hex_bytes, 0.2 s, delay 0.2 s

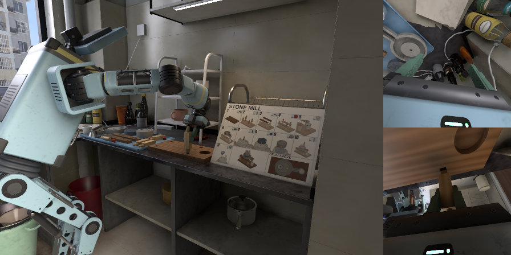R -14 269 1073, -34 80 -49, 82 0 -58, 27. L -704 83 1713, 17 91 38, -14 -36 92, 110. Base. Camera 363, 0 19 98, 100 -1 0

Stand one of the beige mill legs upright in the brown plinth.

82E7F785081E81980DFFF800800800800800800000800800800
